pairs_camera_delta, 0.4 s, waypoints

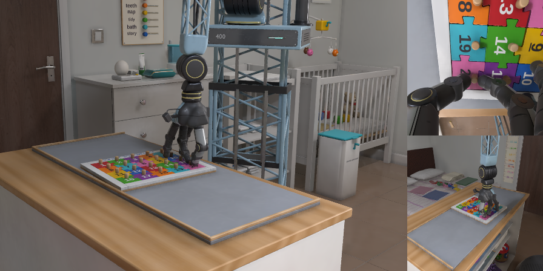R -39 68 1550, -1 97 23, -59 -19 78, 10, tips 0 -19 176, 30 94 177, 0 14 178, -30 94 176. Base. Camera 480, 1 -97 -24

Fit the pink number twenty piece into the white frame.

position x=-5 y=-29 z=-9 grip=+10 thumb thumb_x=+0 thumb_y=-6 thumb_z=+0 index index_x=+0 index_y=+19 index_z=-11 middle middle_x=+0 middle_y=+6 middle_z=+0 ring ring_x=+0 ring_y=+20 ring_z=-11 | base forward=+0 left=+0 turn_left=+0.0
